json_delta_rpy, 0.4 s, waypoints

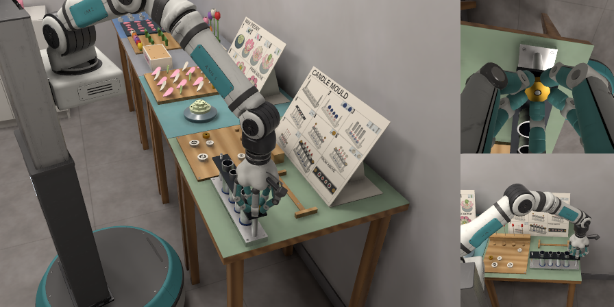R 295 -606 111, 0 1 -100, -54 84 1, 21, tips 0 -18 146, 19 -6 146, 11 15 146, -11 15 147, -18 -6 147. Camera -178 -1219 799, 45 69 -56, 84 -54 0

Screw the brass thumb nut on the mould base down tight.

{"arm": {"position": {"x": -0.1, "y": -0.6, "z": 3.8}, "rotation": {"roll": 0.0, "pitch": 0.1, "yaw": -0.4}, "grip": 0.05, "thumb": {"thumb_x": 0.0, "thumb_y": 0.5, "thumb_z": -0.5}, "index": {"index_x": -0.5, "index_y": 0.5, "index_z": -0.5}, "middle": {"middle_x": -0.5, "middle_y": -0.9, "middle_z": -0.5}, "ring": {"ring_x": 0.9, "ring_y": -0.5, "ring_z": -0.4}, "little": {"little_x": 1.0, "little_y": 0.0, "little_z": -0.5}}}
